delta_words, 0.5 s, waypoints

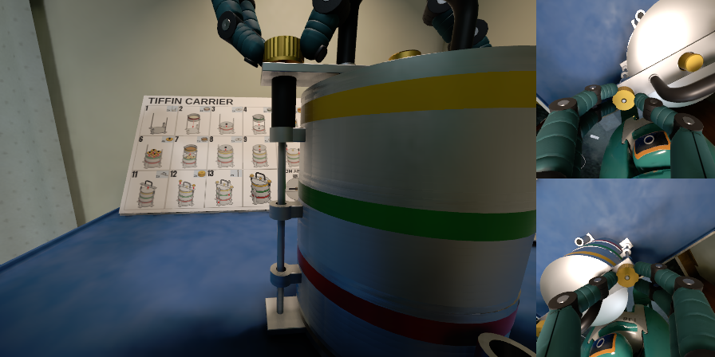R 180 -67 157, -1 100 1, 87 1 -49, 19, tips 0 -18 145, 12 18 146, -12 17 146. L 12 -67 143, 0 100 1, 88 1 -48, 19, tips 0 18 145, 12 -17 146, -12 -18 146. Base. Head 16 11. Camera 153, 0 18 98, 100 0 0

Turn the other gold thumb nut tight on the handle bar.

R right 1 away 1 tipnear 1 cw 57 tipleft 1 close 15t500508497i500493497m500494498 L left 1 up 1 near 1 cw 57 tipleft 1 close 15t500491497i500505498m500507498 B500500500 E495500
